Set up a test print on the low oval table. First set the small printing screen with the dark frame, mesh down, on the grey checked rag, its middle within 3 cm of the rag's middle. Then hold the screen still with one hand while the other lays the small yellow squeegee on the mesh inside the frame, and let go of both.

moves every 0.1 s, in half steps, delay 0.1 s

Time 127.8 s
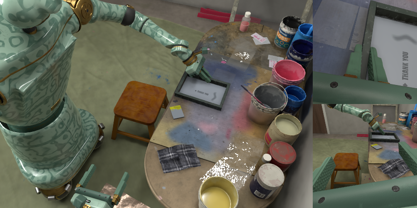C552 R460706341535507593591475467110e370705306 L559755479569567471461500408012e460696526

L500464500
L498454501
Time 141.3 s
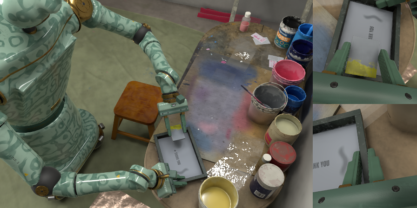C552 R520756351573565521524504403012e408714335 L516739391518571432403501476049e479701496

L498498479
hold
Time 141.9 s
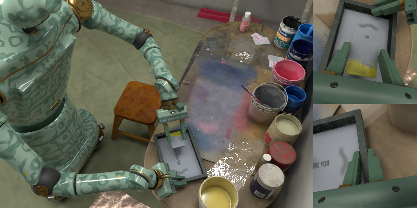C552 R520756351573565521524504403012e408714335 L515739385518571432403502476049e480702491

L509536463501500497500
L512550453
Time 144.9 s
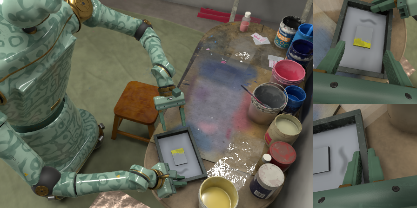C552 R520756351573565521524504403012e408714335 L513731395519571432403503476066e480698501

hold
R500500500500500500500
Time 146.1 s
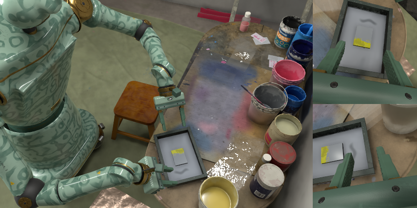C552 R510738348573565520524504403040e399714326 L513731395519571432403503476066e480698501

R461472492
R478482495
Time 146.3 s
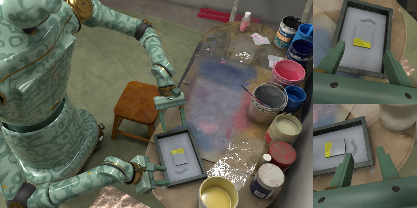C552 R504733347573565520524504403040e395714322 L513731395519571432403503476066e480698501

hold
R497498499
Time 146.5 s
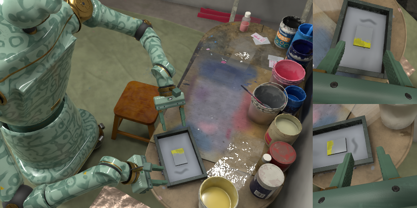C552 R501731346573565521524504403040e393713320 L513731395519571432403503476066e480698501

hold
hold
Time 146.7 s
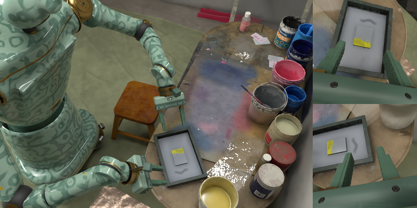C552 R501731346573565521524504403040e393713320 L513731395519571432403503476066e480698501

hold
hold
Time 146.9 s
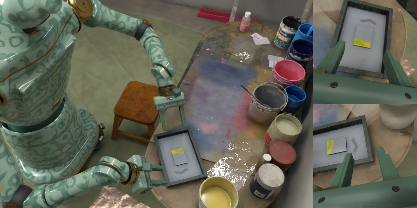C552 R501731346573565521524504403040e393713320 L513731395519571432403503476066e480698501

hold
hold
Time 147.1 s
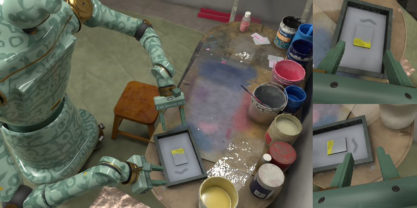C552 R501731346573565521524504403040e393713320 L513731395519571432403503476066e480698501

hold
hold
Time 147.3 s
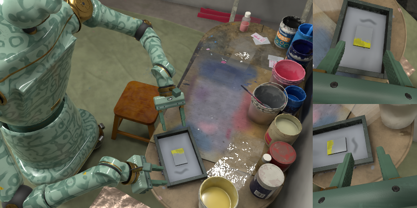C552 R501731346573565521524504403040e393713320 L513731395519571432403503476066e480698501

done
